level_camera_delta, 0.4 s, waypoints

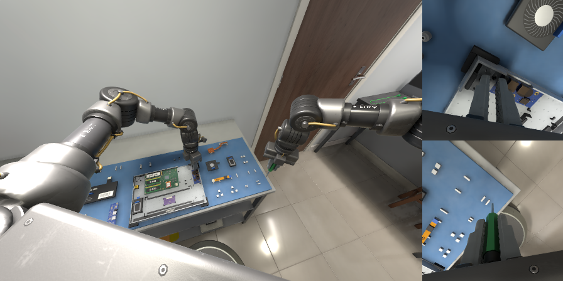R 265 527 324, 0 100 0, 92 0 -39, 16. L -91 654 403, 3 98 -17, 55 -16 -82, 10. Base. Head 14 48. Camera 695, 0 74 67, 100 0 0

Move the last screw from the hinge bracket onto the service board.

R500500500500500500484 L500502499 B500500500 E499500
